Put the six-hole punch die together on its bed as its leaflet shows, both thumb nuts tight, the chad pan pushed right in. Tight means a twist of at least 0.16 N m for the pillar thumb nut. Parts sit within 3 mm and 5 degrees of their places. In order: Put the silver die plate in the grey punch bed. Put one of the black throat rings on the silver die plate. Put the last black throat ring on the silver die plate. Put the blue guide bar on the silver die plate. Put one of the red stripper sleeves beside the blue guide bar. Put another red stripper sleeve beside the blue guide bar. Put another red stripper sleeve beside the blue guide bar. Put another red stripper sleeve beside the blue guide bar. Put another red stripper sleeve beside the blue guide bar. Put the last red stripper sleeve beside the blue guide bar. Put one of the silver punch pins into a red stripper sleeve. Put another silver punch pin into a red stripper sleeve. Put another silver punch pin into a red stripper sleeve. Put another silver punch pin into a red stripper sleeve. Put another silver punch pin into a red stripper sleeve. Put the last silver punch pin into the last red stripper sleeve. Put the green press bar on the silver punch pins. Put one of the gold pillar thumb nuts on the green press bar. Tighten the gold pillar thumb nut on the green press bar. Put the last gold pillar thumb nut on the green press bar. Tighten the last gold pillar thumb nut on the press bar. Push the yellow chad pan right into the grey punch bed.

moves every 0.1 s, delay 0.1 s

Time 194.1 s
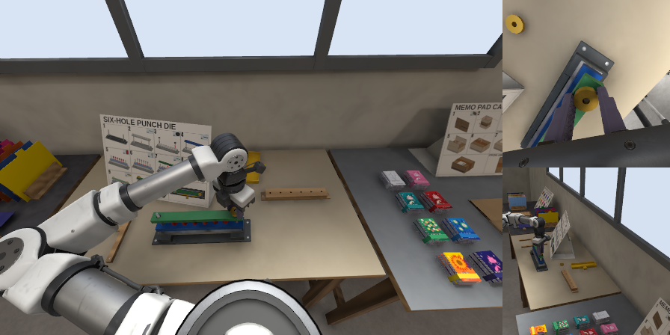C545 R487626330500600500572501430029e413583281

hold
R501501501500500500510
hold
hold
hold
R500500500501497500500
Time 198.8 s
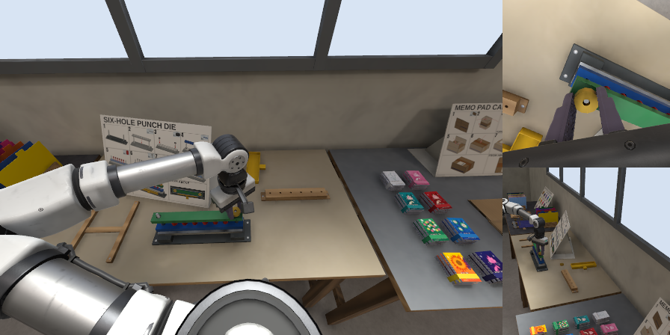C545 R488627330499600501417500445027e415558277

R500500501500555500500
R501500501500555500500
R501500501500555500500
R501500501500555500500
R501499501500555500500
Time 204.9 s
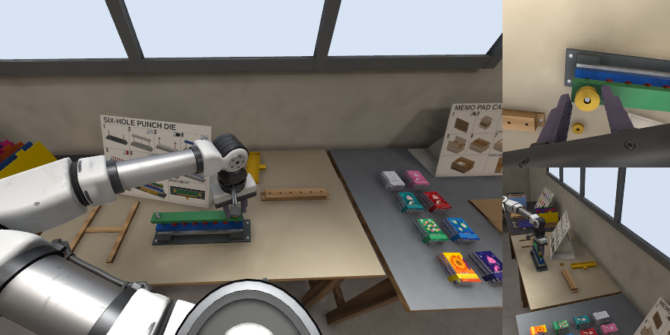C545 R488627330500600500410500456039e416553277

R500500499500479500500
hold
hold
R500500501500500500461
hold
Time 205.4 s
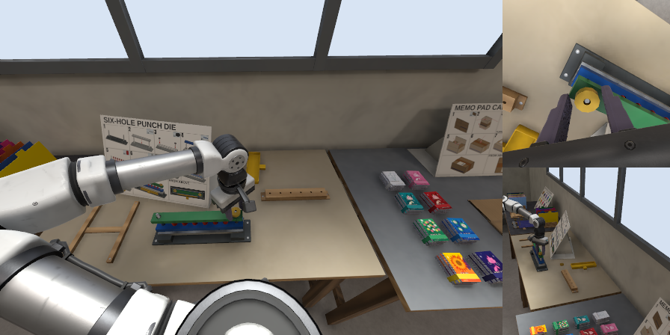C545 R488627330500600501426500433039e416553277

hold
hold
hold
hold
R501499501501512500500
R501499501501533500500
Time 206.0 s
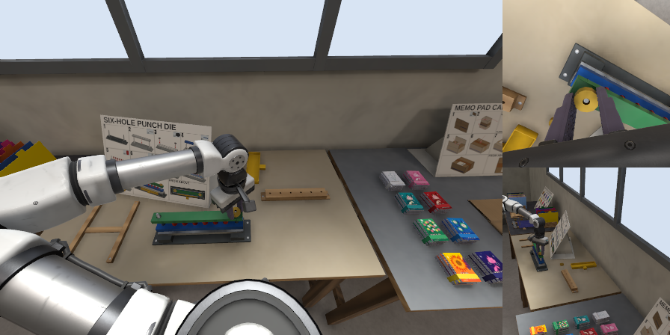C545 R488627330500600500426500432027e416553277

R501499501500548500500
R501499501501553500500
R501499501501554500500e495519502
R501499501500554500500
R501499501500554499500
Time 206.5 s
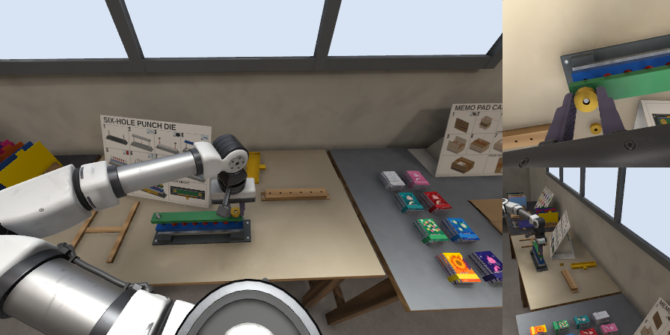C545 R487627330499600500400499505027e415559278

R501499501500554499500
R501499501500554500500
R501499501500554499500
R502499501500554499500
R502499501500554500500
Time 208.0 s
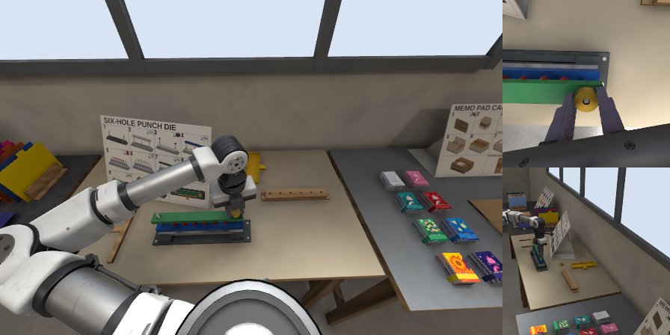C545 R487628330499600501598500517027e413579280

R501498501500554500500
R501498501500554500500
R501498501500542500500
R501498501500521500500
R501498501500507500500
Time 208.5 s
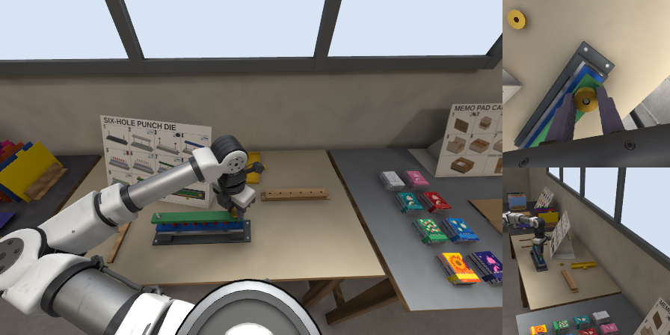C545 R487628330500600501574501433027e413583281

hold
hold
R501498501500500500512
hold
hold
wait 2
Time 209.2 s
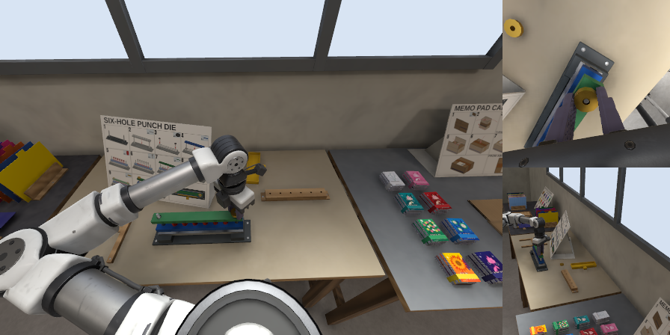C545 R488628330500600501570501428031e413583281

hold
R500500500500488500500
R500500499500467500500
R500500499500452500500e500495499
R500500500500448500500
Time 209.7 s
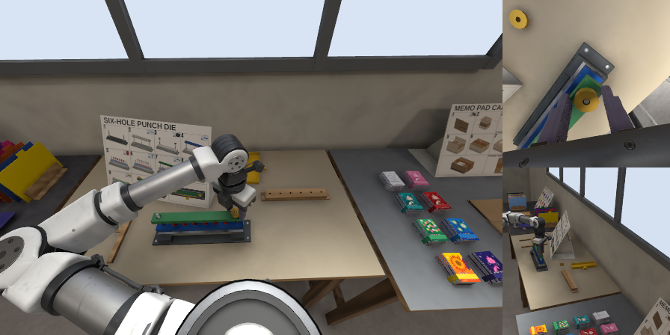C545 R488627330500600501584501445039e413582281

R500500501500447500500
R500500500500446500500
R500500500500446500500
R499500500500447500500
R500500500500447499500
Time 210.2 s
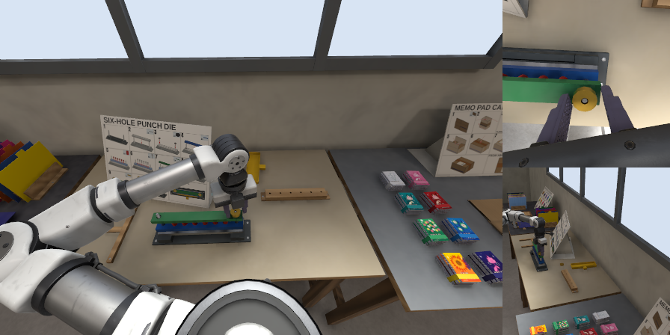C545 R488627330499600501592500538039e413577281

R500500500500447499500
R500500500500446500500
R500500500500446500500e501491499
R500500500500447500500
R500500500500447500500
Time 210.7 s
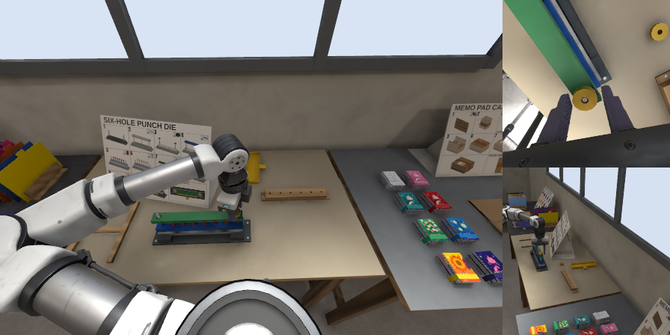C545 R488627330499600501519499598039e413571280

R500499500500446500500
R500500499500446499500
R500500500500447500500
R500500500500447500500e501490498
R500500500500447500500
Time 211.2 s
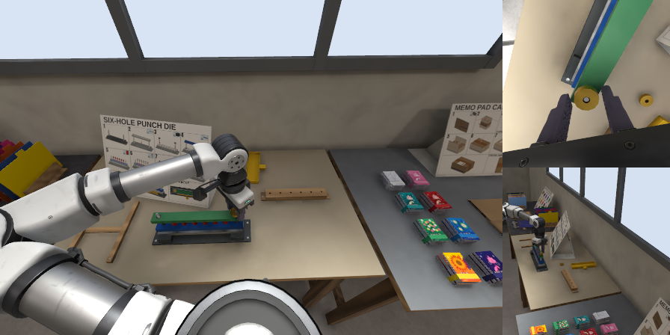C545 R488627330500600500429499571039e414565279

R500500500500446500500
R500500500500446500500
R500500500500447500500
R500500500500447500500
R500500500500447500500
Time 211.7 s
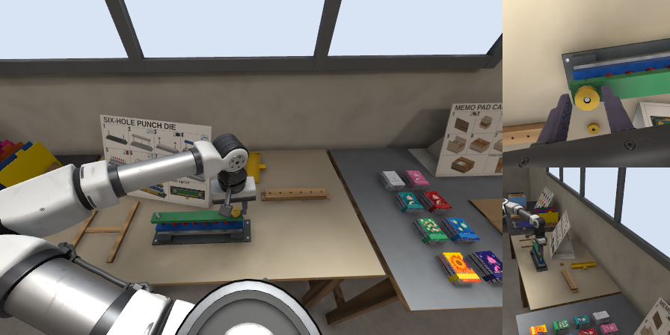C545 R488627330500600500402500480039e415557278

R500500500500458500500e502490498
R500500500500479500500
hold
hold
R500500500500500500461
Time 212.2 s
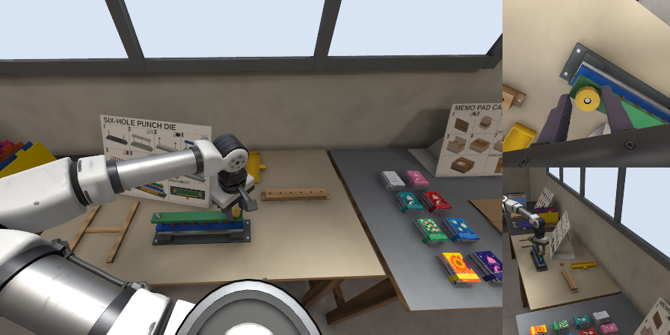C545 R488627330500600501429500430039e416553277

hold
hold
hold
hold
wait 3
R501499501501512500500
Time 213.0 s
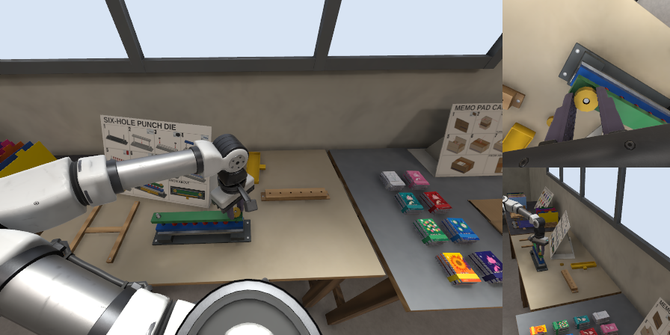C545 R488627330499600500429500430027e416553277

R501499501501533500500
R501499501500548500500
R501499501500554500500
R501499501501554499500
R501499501500554499500
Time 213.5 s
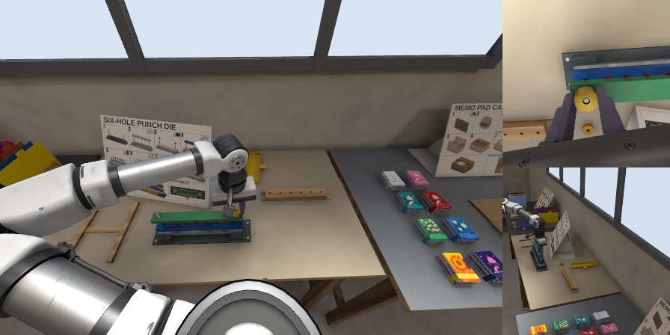C545 R488627330499600500400499492027e415558278

R501499501500554500500
R501499501500555499500
R501499501500555499500e497518502
R501499501500554500500
R502499501500554499500
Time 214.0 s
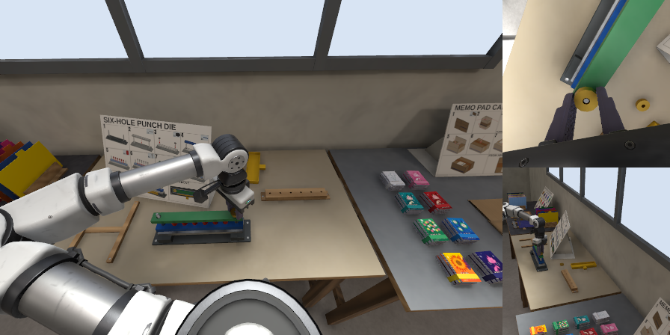C545 R487627330499600500438499578027e414565278

R502499501500554499500
R502499501500554499500
R502499501500555499500
R502499501500555500500
R502499501500554500500
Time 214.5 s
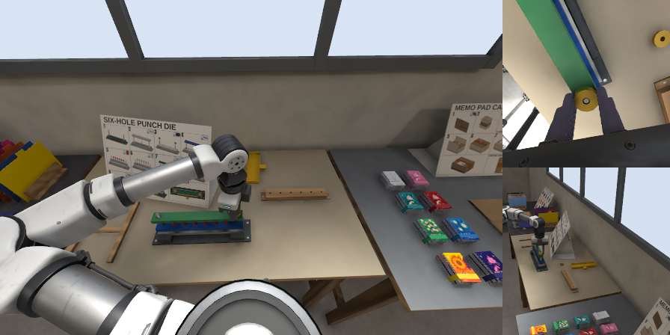C545 R487627330499600501531500595027e413572279

R502499501500554499500
R501499501500554500500
R501499501500554500500e500514503
R501499501500554500500
R502498501500555500500
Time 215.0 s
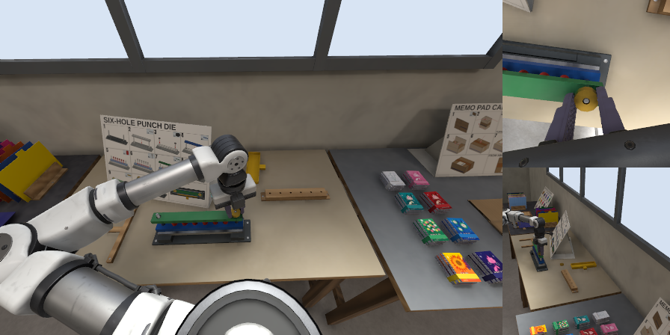C545 R487627330499600501596500528027e413578280

R501498501500555500500
R501498501500554500500
R501498501500554500500
R501498501500543500500
R501498501500522500500
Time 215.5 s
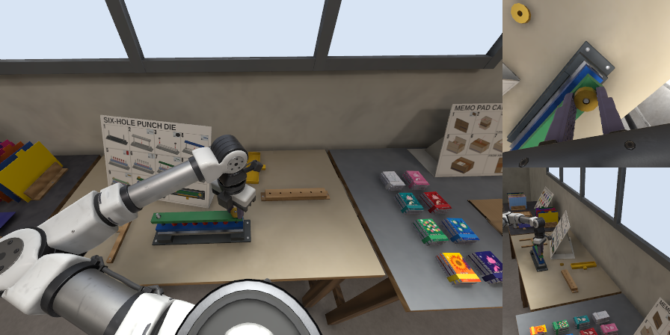C545 R487628330500600501577501436027e413583281

hold
hold
R501498501500500500512
hold
hold
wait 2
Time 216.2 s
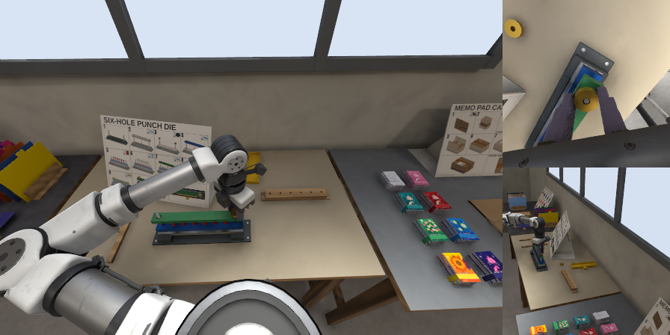C545 R488627330500600501570501428036e413583281

hold
R500500500500497500500
R500500500500478500500
R500500499500458500500
R500500499500449500500
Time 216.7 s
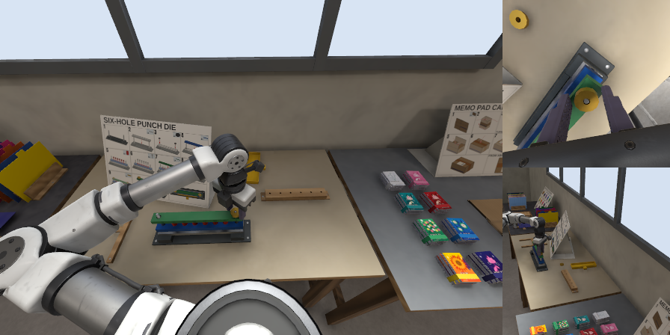C545 R488627330500600501583501445039e413583281

R500500500500447500500
R500500500500446500500e500494499
R500500500500446500500
R500500500500447500500
R499499500500447500500
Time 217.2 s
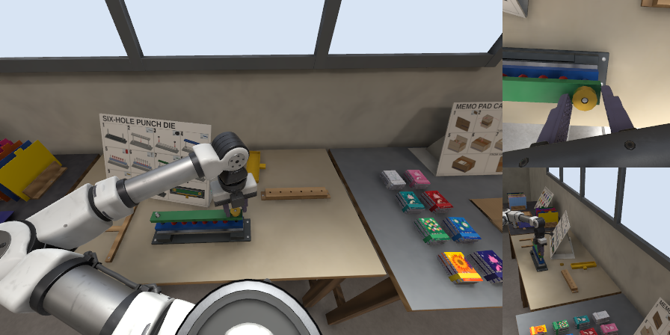C545 R488626330499600501592500538039e413577281

R500500500500447499500
R500500500500446499500e500493498
R500500500500446500500
R500500500500447500500
R500501500500447500500
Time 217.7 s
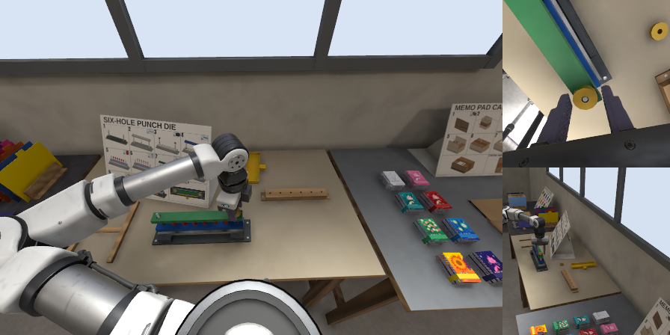C545 R488627330499600501520500598039e413572280

R500500500500446500500
R500500500500446500500
R500500500500447500500e500491498
R500500500500447500500
R500500500500447500500
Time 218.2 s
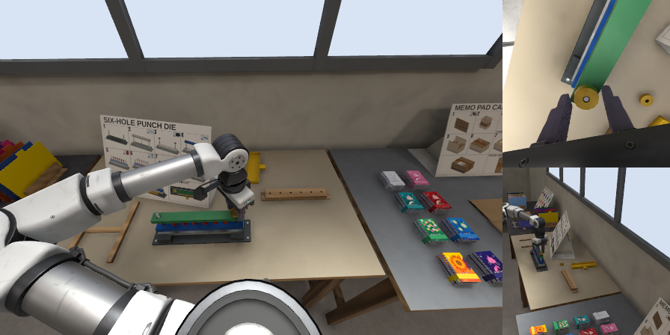C545 R488627330499600500430499571039e413566279

R500500500501446500500
R500499500501450500500
R500500500500469500500
R500500500500488500500
hold
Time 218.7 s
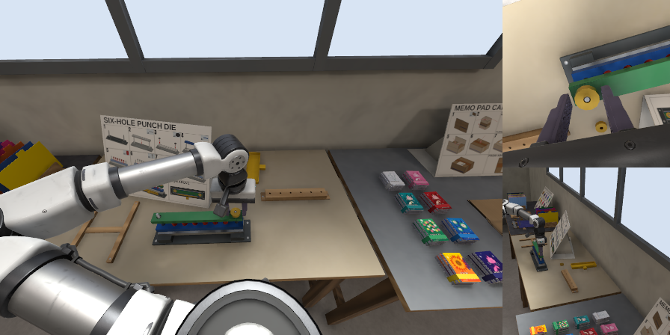C545 R488627330499600501400499502039e414560278

R500500500500500500461
hold
R500500500
hold
hold
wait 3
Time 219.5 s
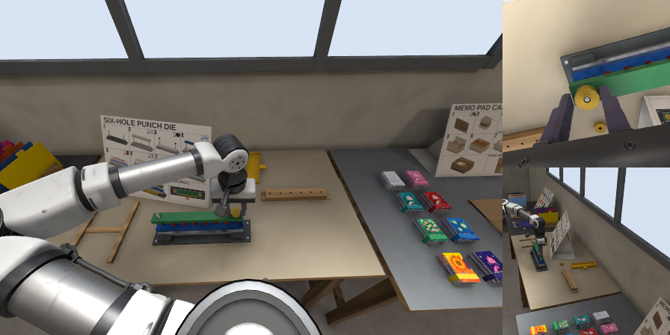C545 R488627330499600501400499501028e415560278

hold
hold
R501500500500504499500
R501500500500522499500
R501500500500542500500
R501500500500552500500
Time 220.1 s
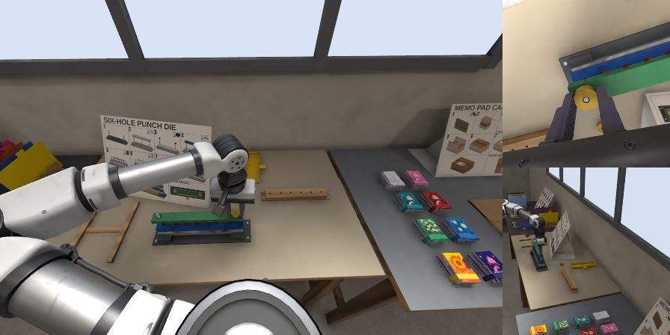C545 R488627330499600501401499514027e414561278

R501500500500554499500
R501500500500554500500e497518502
R501500500500553500500
R501500500500553500500
R501500501500554500500
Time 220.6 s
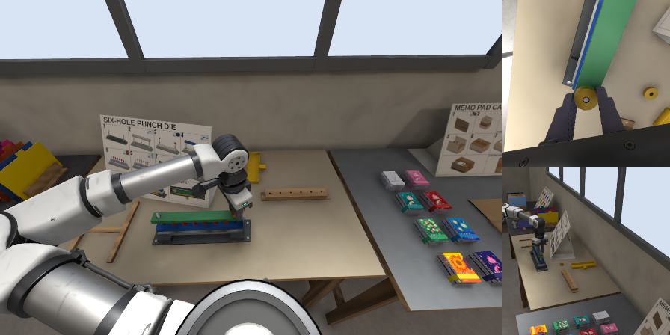C545 R488627330499600501455499589027e413568279

R501500501500554500500
R501500501500553500500
R501499501500553500500
R501499501500554500500
R501499501500554500500
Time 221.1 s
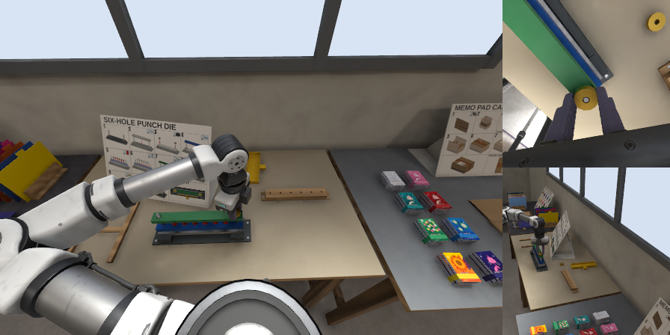C545 R488627330499600501549499587027e413574280

R501499501500553500500
R501499501500553500500
R501499501500554500500
R501499501500554500500
R501499501500553500500e501511504
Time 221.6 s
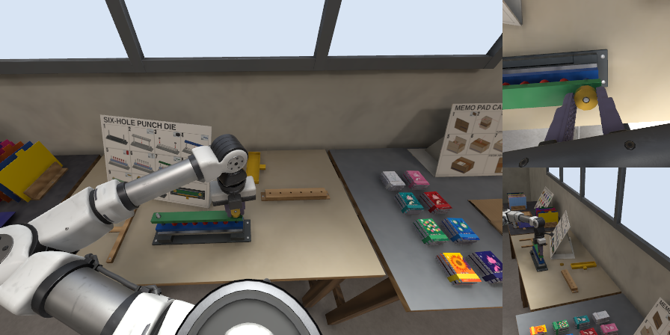C545 R488627330500600501600500507027e413579280

R501499501500553500500
R501499501501550500500
R501499501501532500500
R502499501500512500500
hold
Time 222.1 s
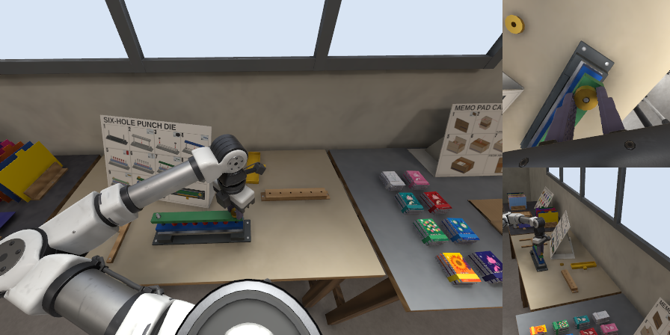C545 R487627330500600500571501429027e413584281

hold
R501499501501500500512
hold
hold
R501499501500499500500
hold
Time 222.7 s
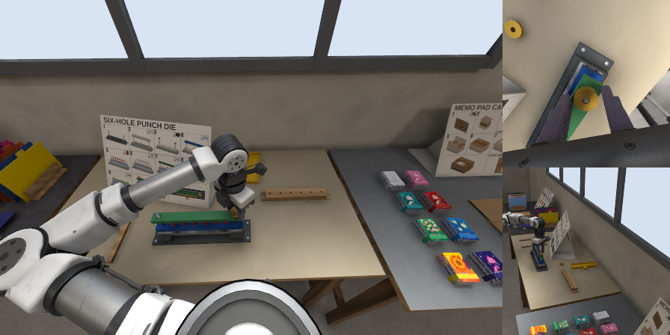C545 R488627330500600501569501428039e413583281

hold
R500500500500488500500
R500500500500467500500
R500500500500452500500
R500500500500447500500
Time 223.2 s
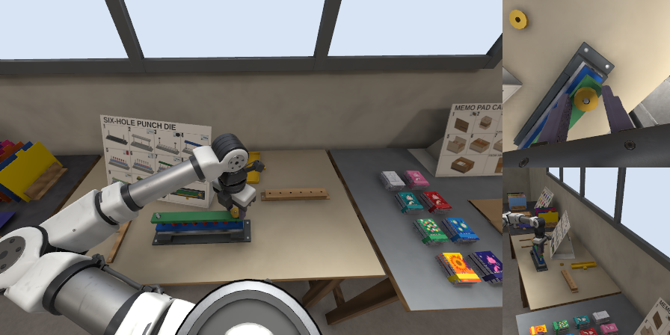C545 R488627330500600501583501445039e413582281

R500500500500447500500
R500500500500447500500
R500500500500447500500e500494499
R500500500500446500500
R500500500500446499500
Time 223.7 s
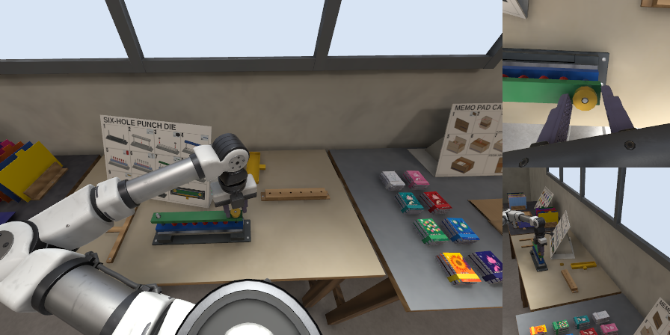C545 R488627330499600501593501538039e413577281

R500500500500447499500
R500500499500447500500
R500500500500446500500
R500500500500446500500e499493498
R499500500500447500500
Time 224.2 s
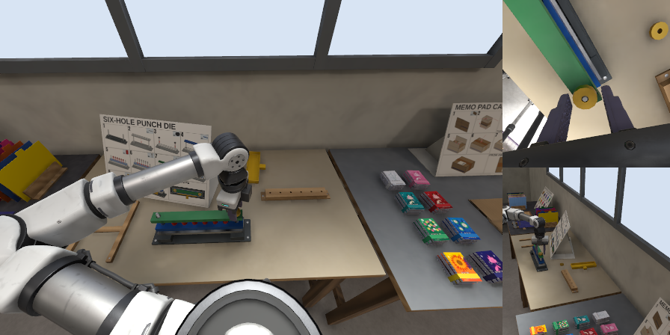C545 R488626330499600501520500598039e413571280

R500500500500447500500
R500500500500446500500
R500500500500446500500
R500500500500447500500
R500500500500447500500
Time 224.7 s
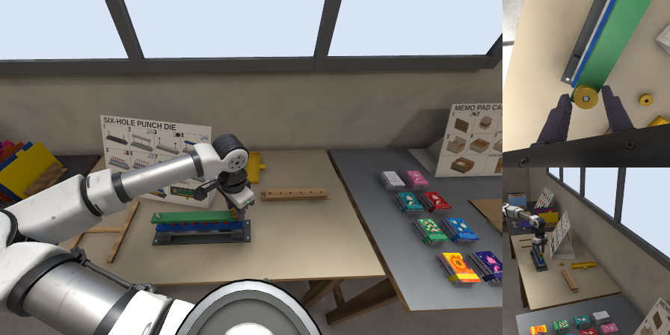C545 R488627330499600500429499571039e413566279

R500500500500447500500
R500500500500458500500
R500500500500479500500
hold
hold
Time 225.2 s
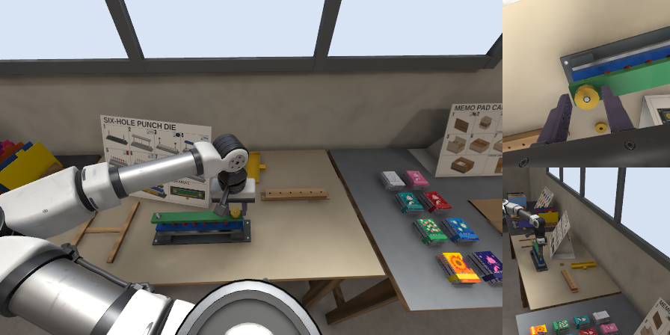C545 R488627330499600500400499502039e415560278

R500500500501500500461
hold
hold
hold
hold
